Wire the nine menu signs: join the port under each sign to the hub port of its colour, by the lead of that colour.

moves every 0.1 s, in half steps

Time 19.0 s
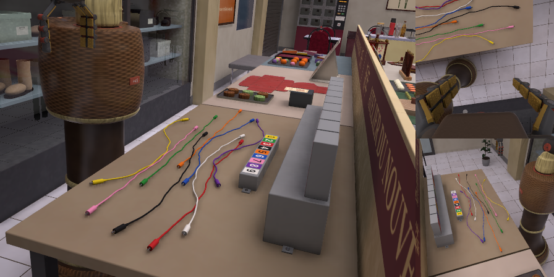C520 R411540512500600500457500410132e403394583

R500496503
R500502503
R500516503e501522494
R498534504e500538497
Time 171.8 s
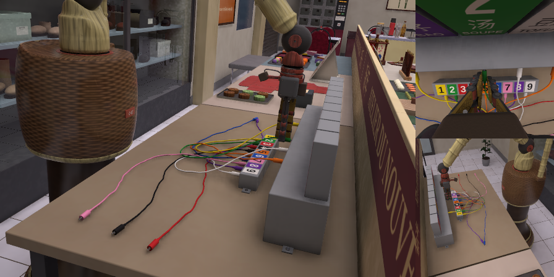C520 R561595532499600500469500405010e488454555

R523490491
R529488489
R535486487
R537486486
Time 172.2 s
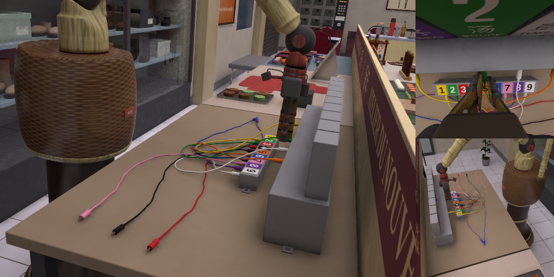C520 R562595531497600501469500405010e490457555

hold
R523488491
R511490495
R502492499
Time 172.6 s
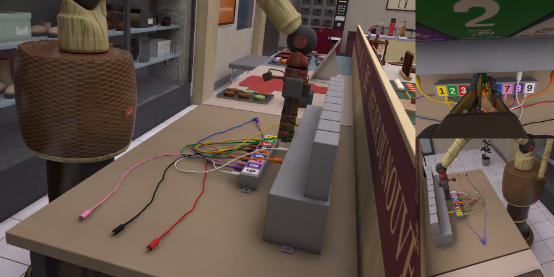C520 R563595531497600501469500405010e490457555

R494494502
R491494501
hold
R491492501
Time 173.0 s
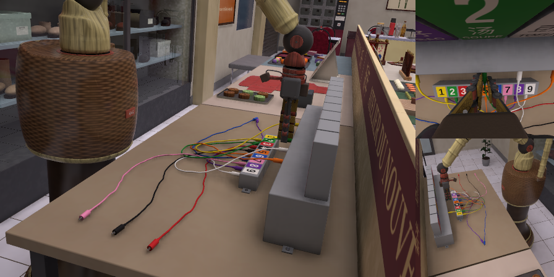C520 R563596531500600500469500405010e488454555

hold
hold
R494494499
hold
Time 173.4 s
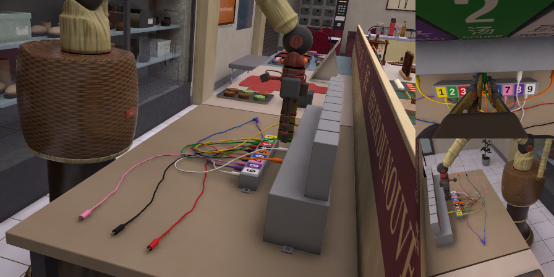C520 R563596531500600500469500405010e488454555

hold
hold
R493494500500500500516
hold
hold
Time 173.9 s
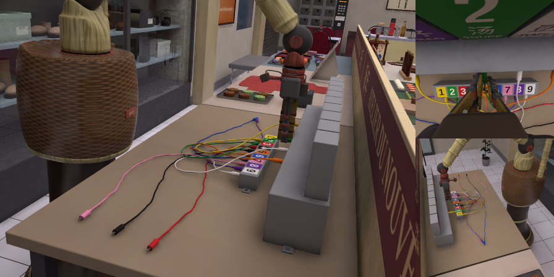C520 R563596531500600500469500405011e488454555

hold
R499498498
hold
R499496498
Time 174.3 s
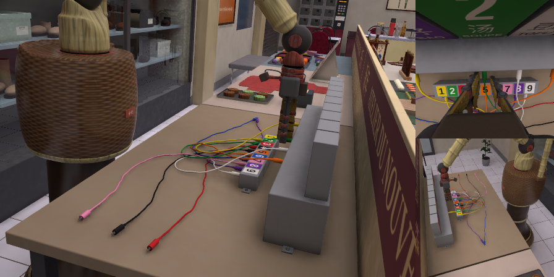C520 R562595531500600500469500405026e488454555

R496490501
R490476503
R485458503
R478442496500504500500
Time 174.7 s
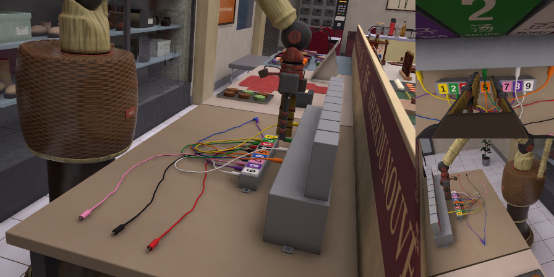C520 R561591532500600500469500405026e486450556

R459442485500510500500
R441454469501520502500
R421476448501530502500
R405496433501538502500
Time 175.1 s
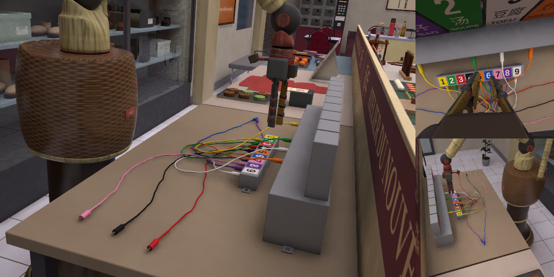C520 R550582526500600500456500410026e477440553

R392504425500542500500
R388502420500544500500
R386500420500546500500
R387500421500546503500
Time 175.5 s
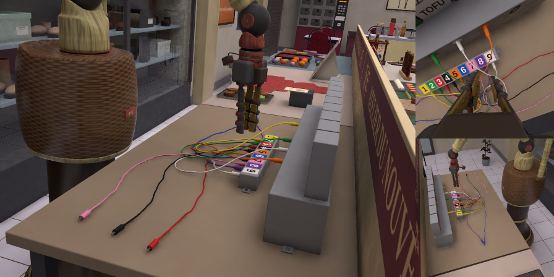C520 R527583510501600500430501429026e466434544

R387502421500546503500
R387504421500544503500
R388506420498544501500
R388508420498544501500
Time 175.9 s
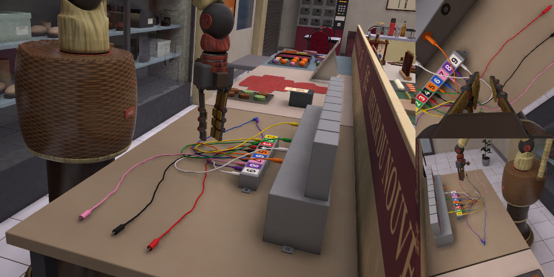C520 R503585493501600501410501456026e454432535

R388512423498542501500
R388516423498540501500
R391520423500538503500
R391524423500538503500
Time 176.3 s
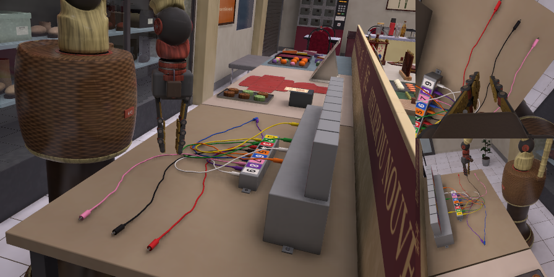C520 R479588476501600501401501484026e443433524

R391526423498536501500
R391526423497536502500
R390526426497536502500
R396528427498536501500
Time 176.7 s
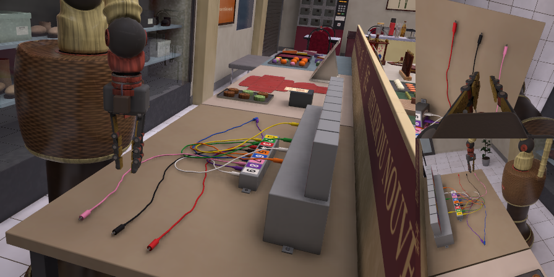C520 R456595460501600501401501511026e431438512

R405536433498532501500
R424544446498524501500
R455552468498514501500
R479550485497508502500
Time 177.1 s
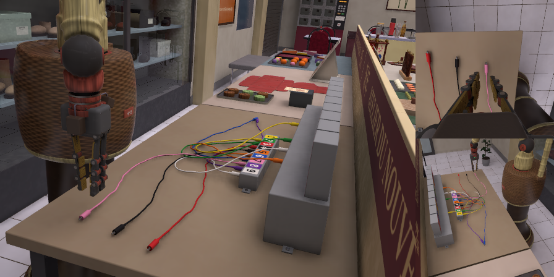C520 R440604448501600501404501530026e423446502

R493532497
R498512501
R500500503
hold
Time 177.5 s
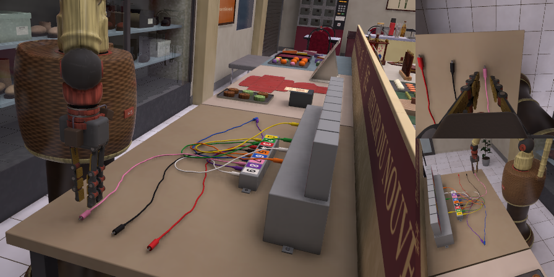C520 R439609448500600500405500531026e423450500

hold
hold
hold
hold
R502496506
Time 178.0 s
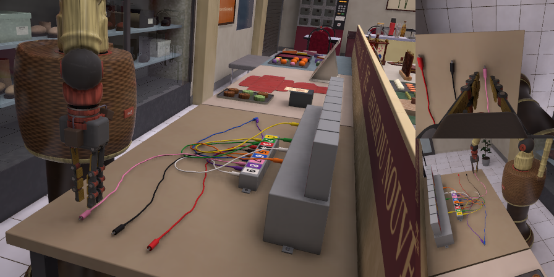C520 R439609448500600500405500531026e423450500

hold
hold
hold
R498504504500500500493
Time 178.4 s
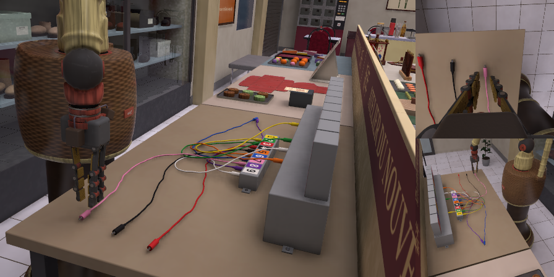C520 R439609448500600500405500531026e424450501

R498512504500498500500
R499528506
R498536504
R498532504
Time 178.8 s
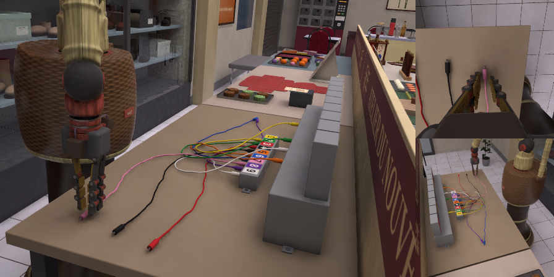C520 R439616449500600500405500530020e424454498

R498516501
R500504503
hold
R500496503500500500481
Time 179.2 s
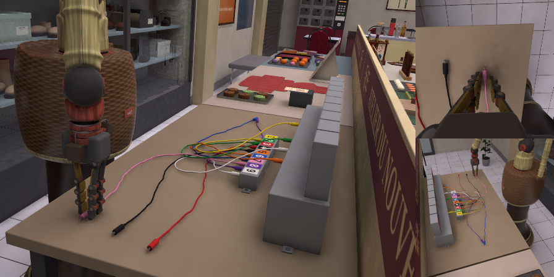C520 R439618449500600500405500530019e425456498

R498498501
hold
hold
hold
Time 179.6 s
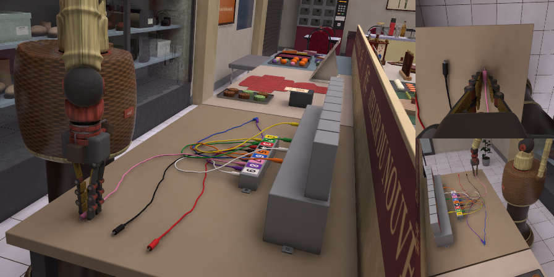C520 R439618449500600500405500530012e425457497

hold
hold
hold
hold
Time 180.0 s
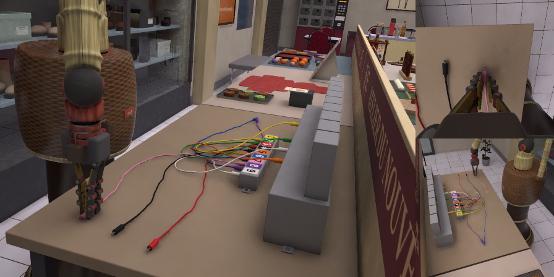C520 R439618449500600500405500530010e425457497

hold
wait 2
R502492503
R505486504500498500500
R512470503500494500500
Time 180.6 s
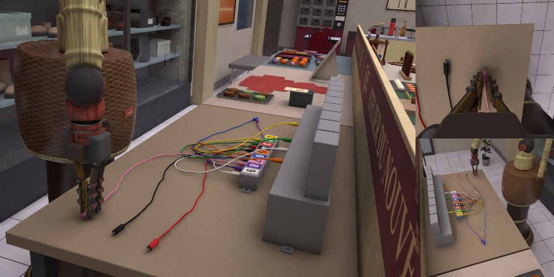C520 R440617449500600500404500530010e425456498

R522450504500492500500
R538422505500488500500
R551402505500484500500
R563392506502478499500
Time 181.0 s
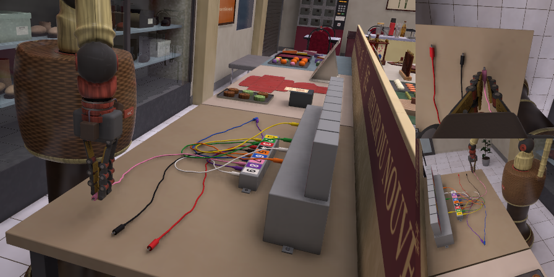C520 R447603449500600499402500521010e428445504

R576396507502468499500
R592420508502456499500
R602448508500444500500
R606474507500438500500
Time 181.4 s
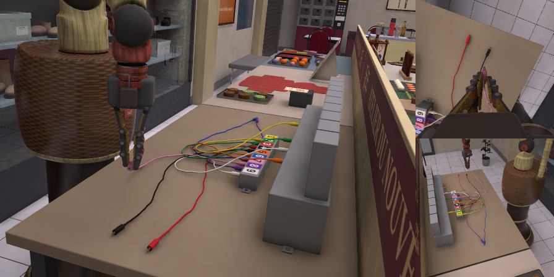C520 R466586450500600500400500490010e435437512

R606488507502434499500
R603496510502434499500
R602496508499434498500
R602496508499434498500
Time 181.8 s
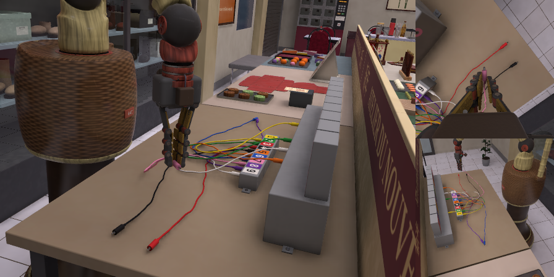C520 R489585451499600500417499445010e447442513

R601496511499434498500
R603496510500434497500
R603500507500436497500
R602516498499448498500
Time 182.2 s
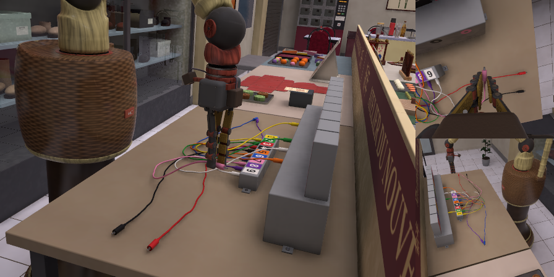C520 R511585452500600500452500412010e458449514

R596534493499464498500
R575540491499480498500
R552534490499492498500
R527520493
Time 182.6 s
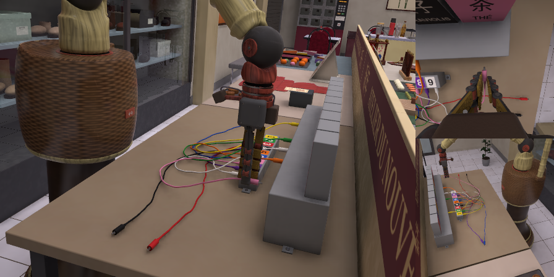C520 R528594450499600500469500405010e468463512

R510508497
hold
R498496504499500498500
hold
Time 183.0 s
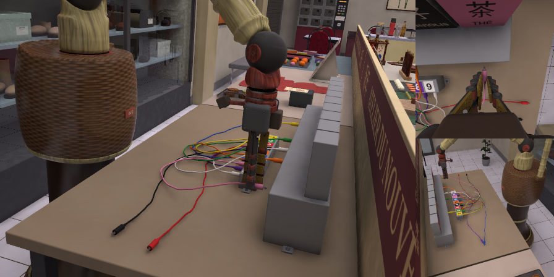C520 R530595450500600500469500405010e469465512

hold
R503496500
R506496498
R509496499
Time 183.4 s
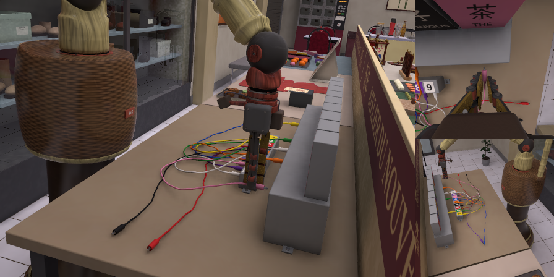C520 R530595449500600500469500405010e469465512

R510496500
R512496499
R512494499
R512494499
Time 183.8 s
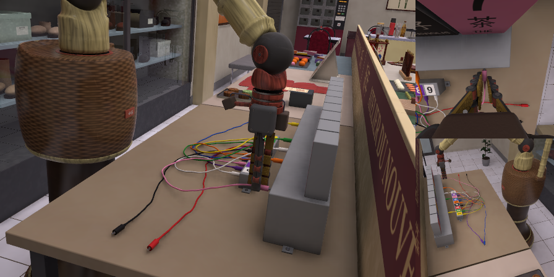C520 R533595449500600500469500405010e471467511

R516494496
R523492494
R529490492
R533488491
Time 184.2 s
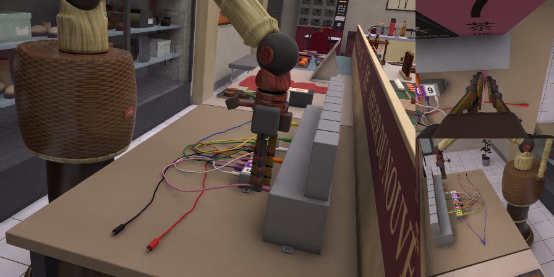C520 R534595448498600501468500405010e472471511

R537486490
hold
hold
R515488497
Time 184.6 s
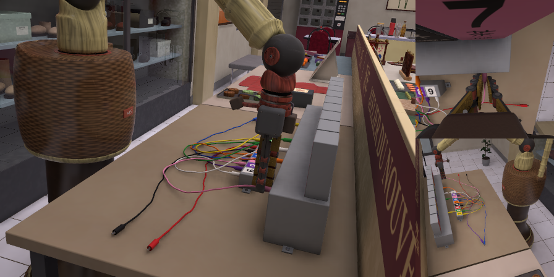C520 R535596448496600502469500405010e473474510

R506490501
R498492504
R492492506
R492492506
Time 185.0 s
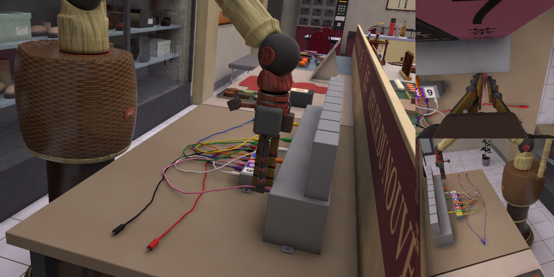C520 R535596448499600500469500405010e472470511

hold
R493492507
hold
R495494504
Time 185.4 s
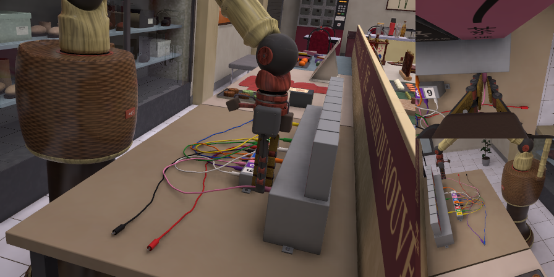C520 R535596448500600500469500405010e471468511

R495494504500500500500
hold
hold
R495494504500500500516
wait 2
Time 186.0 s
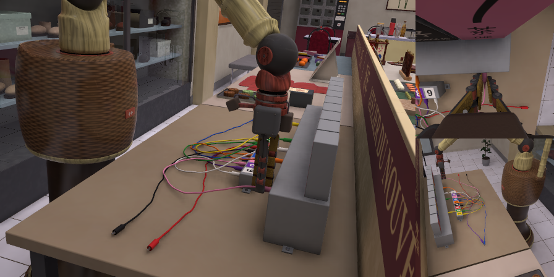C520 R535596448500600500469500405010e471469511

hold
hold
hold
hold
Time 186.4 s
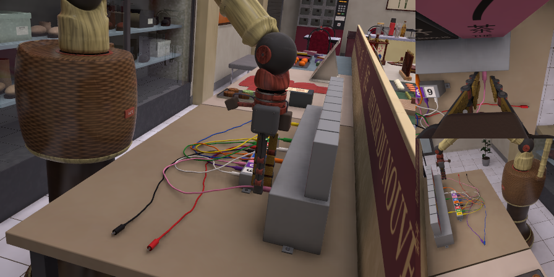C520 R534595448500600500469500405026e471469511

hold
hold
R495490504
R492484506
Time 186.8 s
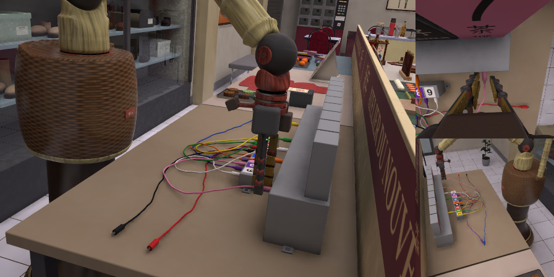C520 R534595448500600500469500405026e471468511

R489468505
R486452508
R474440504502508499500
R460442502502520499500
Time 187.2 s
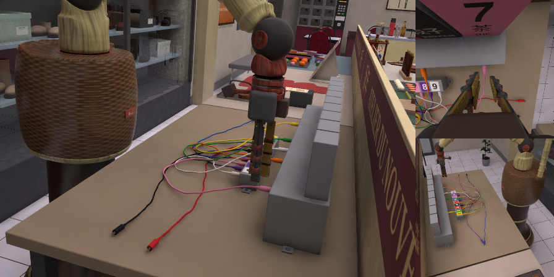C520 R531587448500600500467500406026e468460513

R443462496501536502500
R431486490501550502500
R422502487501558502500
R416504486500564500500
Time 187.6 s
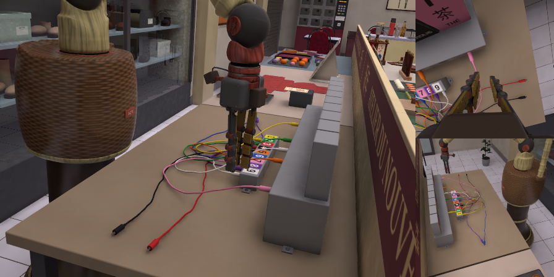C520 R517583446500600500437500422026e460453512

R413502486500566500500
R410504488500566500500
R412506487501566502500
R409514487501566502500
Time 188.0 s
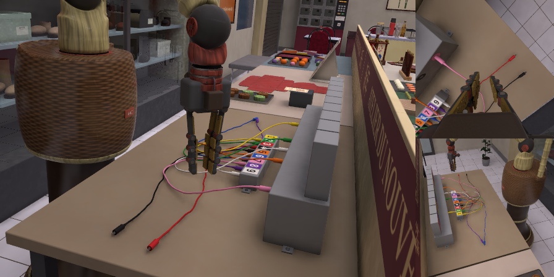C520 R499585443501600500408501461026e451448509

R405522485500564500500
R401528482498564501500
R400534484500564503500
R400538484501564502500
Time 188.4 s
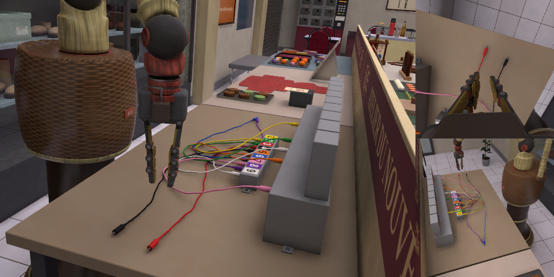C520 R479591439500600500400500508026e442448505

R409550487500558500500
R422554487498548501500
R448556493498532501500
R474554499498516501500
